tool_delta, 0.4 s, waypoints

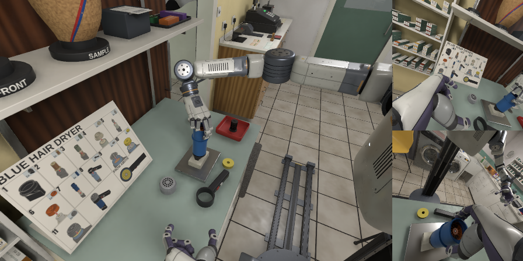R 33 499 600, 0 100 -2, 50 -2 -87, 65, tips 15 7 124, 24 87 126, 6 87 125, -10 40 66, -21 39 59. L 3 456 200, 9 50 86, 99 0 -10, 52, tips 15 -1 124, 15 -92 125, 6 -43 75, -10 -40 66, -22 -39 59. Base. Camera 688, 2 64 77, 100 -3 0

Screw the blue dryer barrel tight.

R500499499501501474482t500507500i500494500m500493500r500501500l501500500 L500500500500500500501t500500500m499500499r500499499l500500500 B500500500
